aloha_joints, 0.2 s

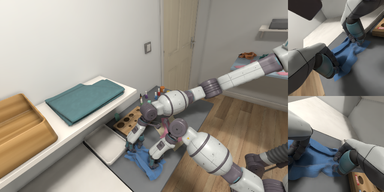R joints 76 5 -56 58 49 -54 -8, 869 147 20, 1 1 -100, 68 73 1, 15, tips 21 42 153, 29 78 154, 6 78 154. L joints 42 12 -22 100 -16 -98 62, 726 200 18, 1 1 -100, -69 -73 -2, 1, tips 22 -50 150, 30 -71 152, 6 -74 153. Torso joints 483. Base. Camera 624 604 755, 27 -78 -57, -96 -27 -9
[0.730, 0.213, -0.384, 1.747, -0.288, -1.705, 1.087, 0.01, 0.022, -0.050, 0.150, 0.030, -0.071, 0.152, 0.006, -0.074, 0.153, 1.318, 0.089, -0.978, 1.008, 0.854, -0.937, -0.135, 0.13, 0.021, 0.042, 0.153, 0.029, 0.078, 0.154, 0.006, 0.078, 0.154, 0.483, 0.000, 0.000, 0.000]

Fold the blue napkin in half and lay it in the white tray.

[0.730, 0.212, -0.385, 1.746, -0.289, -1.703, 1.088, 0.03, 0.023, -0.052, 0.150, 0.030, -0.069, 0.152, 0.006, -0.073, 0.153, 1.318, 0.088, -0.978, 1.005, 0.854, -0.935, -0.137, 0.15, 0.021, 0.039, 0.153, 0.029, 0.077, 0.154, 0.006, 0.078, 0.154, 0.483, 0.000, 0.000, 0.000]
